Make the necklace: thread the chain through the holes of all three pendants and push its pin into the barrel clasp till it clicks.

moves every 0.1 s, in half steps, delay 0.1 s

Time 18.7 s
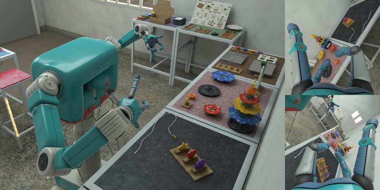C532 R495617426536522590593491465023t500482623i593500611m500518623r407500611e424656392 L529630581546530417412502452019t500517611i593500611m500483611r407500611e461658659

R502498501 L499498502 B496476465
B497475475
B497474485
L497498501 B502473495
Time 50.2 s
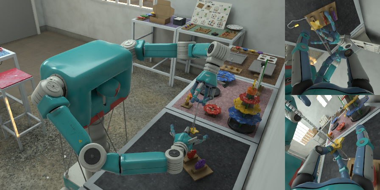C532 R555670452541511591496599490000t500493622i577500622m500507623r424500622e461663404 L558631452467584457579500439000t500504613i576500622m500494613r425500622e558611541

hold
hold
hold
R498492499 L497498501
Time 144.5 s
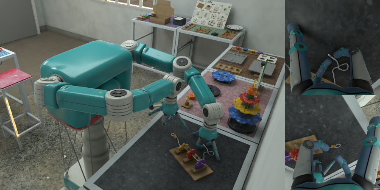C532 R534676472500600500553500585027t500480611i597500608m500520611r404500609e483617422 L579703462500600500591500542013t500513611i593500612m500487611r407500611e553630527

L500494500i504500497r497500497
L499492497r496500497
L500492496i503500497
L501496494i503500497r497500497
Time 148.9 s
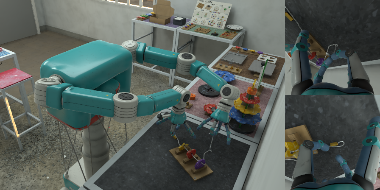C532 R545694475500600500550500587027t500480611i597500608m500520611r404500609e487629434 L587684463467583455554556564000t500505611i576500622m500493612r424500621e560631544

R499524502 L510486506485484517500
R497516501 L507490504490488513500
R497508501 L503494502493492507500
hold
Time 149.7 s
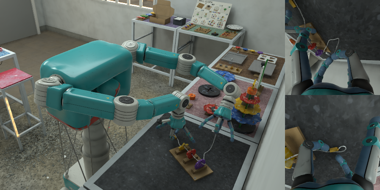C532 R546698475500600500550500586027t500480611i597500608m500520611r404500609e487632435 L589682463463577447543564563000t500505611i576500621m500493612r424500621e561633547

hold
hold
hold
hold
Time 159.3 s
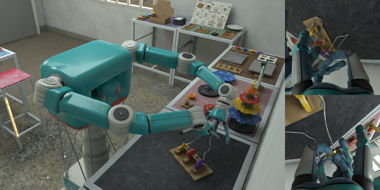C532 R575679464536576553543436563005t500490610i576500622m500509610r425500621e483637426 L581680457463577447543564563000t500505611i576500622m500493612r424500622e561632546

hold
L496496502
L495496504
L494498506
L494498506
L491498506
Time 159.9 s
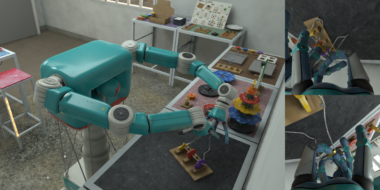C532 R575679464536576553543436563005t500490610i576500622m500509610r425500621e483637426 L580680457463577447543564563000t500505611i576500622m500493612r424500622e561631548

L490496505
L489496507
L490498508
L489498507
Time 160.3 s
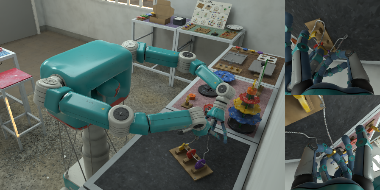C532 R574679464536576554543435563005t500490610i576500622m500509610r425500621e483637426 L578680458464577447543564563000t500505611i576500622m500493612r424500622e562631550

L487498506
L486498508
L485498509
L483498508
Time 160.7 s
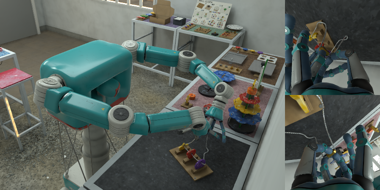C532 R574679465536576554543436563005t500490610i576500622m500509610r425500621e483638426 L577680460464577447543564563000t500505611i576500622m500493612r424500622e563631553

L483498508
L483498508
L487498506
L485498505
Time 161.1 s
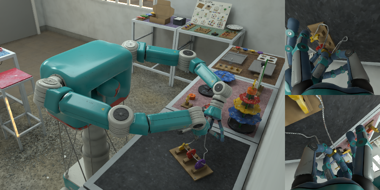C532 R574679465536576554543436563005t500490610i576500622m500509610r425500621e483638426 L576679461464577446543564563000t500505611i576500622m500493612r424500622e563630554

hold
R499496502500500500500 L499496502500500500500
L498498499
L497498498500500500500
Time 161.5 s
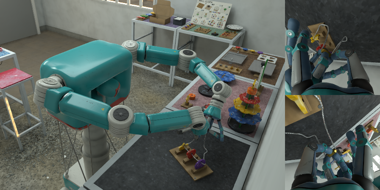C532 R574679465535576554543436563006t500490610i576500622m500509610r425500621e483638426 L576679461465577446543564563000t500505611i576500622m500493612r424500622e563630555

hold
R499496502
Rt500514488m500481484
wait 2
L497498498500502500500
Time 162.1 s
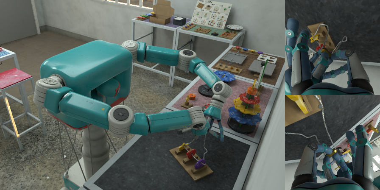C532 R574679465535576554543436563005t500490610i576500622m500509610r425500621e483638426 L576680461464577447543564563000t500505611i576500622m500493612r424500622e563630554

hold
L499498497
L500496496
R498496503 L502496497
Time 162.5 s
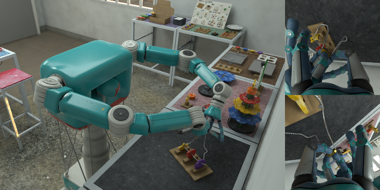C532 R574680464536576554543436563005t500490610i576500622m500509610r425500621e483638426 L576680460464577447544564563000t500505611i576500622m500493612r424500622e563631553

L502496497500500500500
hold
hold
hold
R497496505498502496500t500511490m500484488
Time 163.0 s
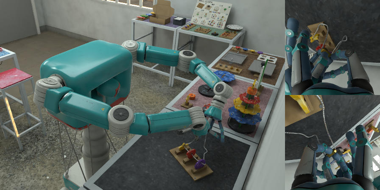C532 R574679464536576554543436563005t500490610i576500622m500509610r425500621e483638426 L576680460463577447543564563000t500505611i576500622m500493612r424500622e563631553

R499496506494508491500t500505497m500493496
R497496505491512488500t500499500m500501500
R496496507491514485500t500498500m500502500
R494496506491514485500t500497500m500504500
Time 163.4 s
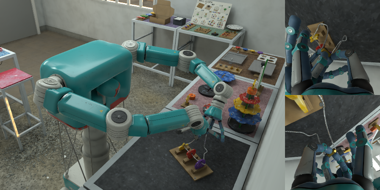C532 R574679465546576546543436563008t500488611i576500622m500510611r425500621e480638419 L576680460464577447544564563000t500505611i576500622m500493612r424500622e563631553

R495496504493510489500t500496500m500505500
R494496501497506493500t500490500i509500495m500510500r491500496
R493492500498504496500t500490500i514500491r485500492
R486482492t500495500i514500491m500506501 L499498502
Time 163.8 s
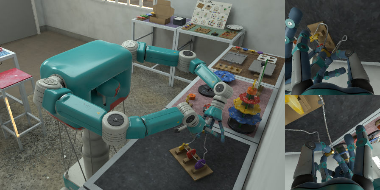C532 R574679465553575540543435563025t500479611i583500618m500518610r417500618e478638415 L576680460464577447543564563000t500505611i576500622m500493612r424500622e562631552

R482468484500500500500i511500492r490500493
R474452477502496504500t500502500i508500494r492500494 L498502503504500498500
R470440472505492508500t500498500i505500496m500504500r494500495 L498510508509500494500
R473448472505492508500t500495500m500506500r496500497e486472473 L494518510516500489500
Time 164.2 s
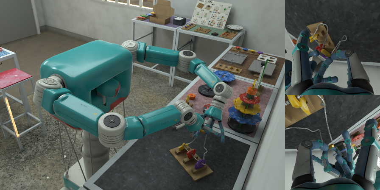C532 R569672461551575542543436563028t500479611i594500610m500520611r407500611e475634409 L576681460465578449544562564000t500505611i576500622m500493612r424500622e562630552

R475462475505492508500i501500499r498500498 L493526515524500484500
R471462471506490509500i501500499 L495532516528500482500
R462452463507488511500 L494534517529500480500
R453450457507490511500m500501500r497500497 L494534517528500482500
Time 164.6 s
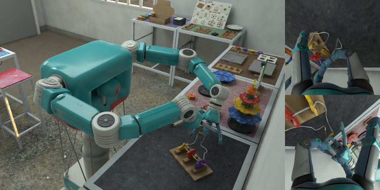C532 R563662454543576548543435563039t500474611i596500609m500526611r406500611e472630403 L576688463475590464551544574000t500505611i576500622m500493612r424500622e562627549

R449454457506490509500r497500497 L495532516525500482500
R443466456504494505500 L495530511517500487500
R437476457502498504500r497500497 L496524507511502493500
R435478458e441494450 L498520503507502497500
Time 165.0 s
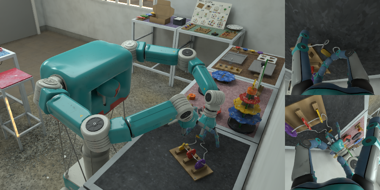C532 R552654445536576554543435563040t500473611i596500609m500526611r407500611e463628394 L575695467485596478555526580000t500505611i576500622m500493612r424500622e561626545

R433478457e438492452 L499516502
R433480457e436496456 L499512502
R435482458e440492461 L497508501
R435482458e439492465 Lt500492491i505500497m500515485r495500497
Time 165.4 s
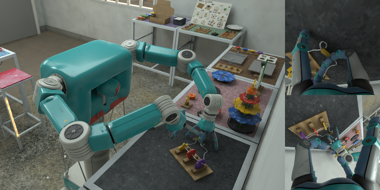C532 R537651435536576554543435563040t500473611i596500609m500526611r407500611e449626384 L575699467485597480555524580000t500505611i576500622m500493612r424500622e560628544

R436480459 Lt500504497i514500492m500501495r488500493
R447482468 Lt500513501i515500491m500489499r487500492
R464488478 L499496502t500514502i512500492m500486501r488500492
R483494490 L501490503t500511501i507500495r491500494
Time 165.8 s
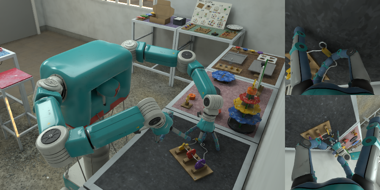C532 R525647427536576554543435563040t500473611i596500609m500526611r407500611e438625379 L575700467485597480555524580010t500513611i589500614m500489609r413500615e560628544

L501480503t500504500i505500496m500494501r494500495
L501466503m500499500r495500496
L501452506i503500497
L499442513496498502500
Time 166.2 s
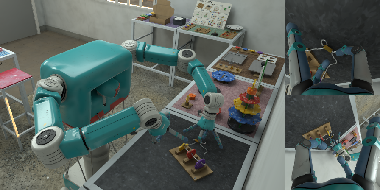C532 R524647426535576554543435563040t500473611i596500609m500526611r407500611e438625378 L575695467485597480555524580026t500520612i595500610m500481611r405500609e561624545

L495434523491498506500t500504500i502500498m500496500
L492428535485500509500t500507500i503500497m500493500
L489424545481500512500
L488422551480500514500
